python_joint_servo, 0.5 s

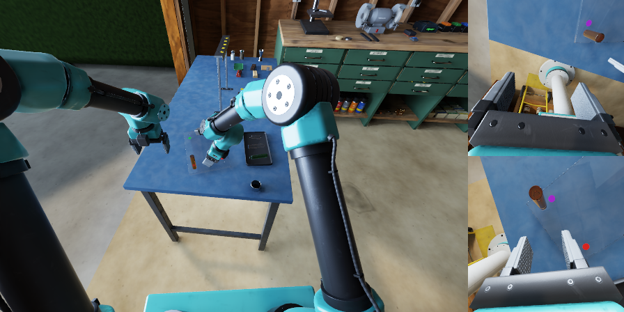R joints -24 53 96 15 21 -65, 630 77 99, 13 49 -86, 97 -26 0, 50. L joints -6 27 111 -27 48 26, 576 272 222, 0 0 -100, 0 -100 0, 94. Camera 49 -3 740, 68 -3 -74, -4 -100 0
right.servo_j([-0.422, 0.924, 1.669, 0.257, 0.374, -1.142])
right.gripper.move(0.050)
left.servo_j([-0.107, 0.472, 1.933, -0.478, 0.835, 0.449])
left.gripper.move(0.094)

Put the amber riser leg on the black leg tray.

right.servo_j([-0.457, 0.974, 1.613, 0.238, 0.375, -1.089])
right.gripper.move(0.036)
